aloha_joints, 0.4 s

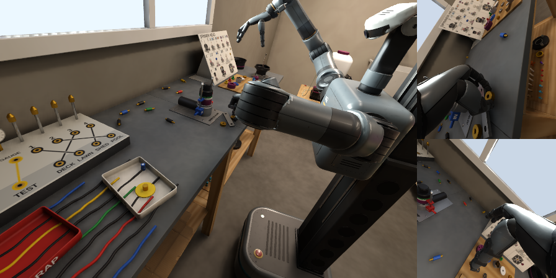R joints 49 101 -8 94 -82 92 -164, 479 -355 295, 0 0 -100, 100 0 0, 96, tips 17 -13 122, 29 106 123, 6 107 125, -18 107 121. L joints 96 45 -92 132 40 -64 68, 450 -99 18, 29 11 -95, -61 78 -10, 9, tips 16 -29 123, 25 -64 125, 6 -44 67, -13 -41 60. Torso joints 498. Base. Camera 365 735 442, 18 -80 -57, -94 -30 13
[1.668, 0.790, -1.611, 2.305, 0.703, -1.116, 1.185, 0.09, 0.016, -0.029, 0.123, 0.025, -0.064, 0.125, 0.006, -0.044, 0.067, -0.013, -0.041, 0.060, 0.854, 1.769, -0.135, 1.636, -1.429, 1.610, -2.867, 1.00, 0.017, -0.013, 0.122, 0.029, 0.106, 0.123, 0.006, 0.107, 0.125, -0.018, 0.107, 0.121, 0.498, 0.000, 0.000, 0.000]

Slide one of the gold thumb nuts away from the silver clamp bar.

[1.671, 0.769, -1.607, 2.306, 0.703, -1.134, 1.199, 0.00, 0.018, -0.034, 0.122, 0.024, -0.059, 0.123, 0.006, -0.044, 0.067, -0.013, -0.041, 0.060, 0.852, 1.770, -0.134, 1.636, -1.428, 1.609, -2.868, 1.00, 0.017, -0.013, 0.122, 0.029, 0.106, 0.124, 0.006, 0.107, 0.125, -0.018, 0.107, 0.121, 0.498, 0.000, 0.000, 0.000]
